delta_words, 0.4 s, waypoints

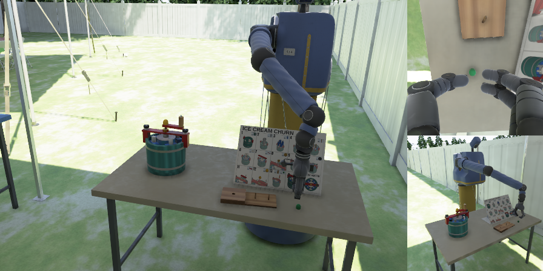R 421 751 1312, 1 100 7, 28 -7 96, 24, tips 0 -24 158, 15 23 160, -15 23 160. Base. Camera 822, 0 35 94, 100 -1 0

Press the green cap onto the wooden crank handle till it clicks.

R right 10 down 30 near 8 tipnear 1t500500500i500500499m500500500 B500500500
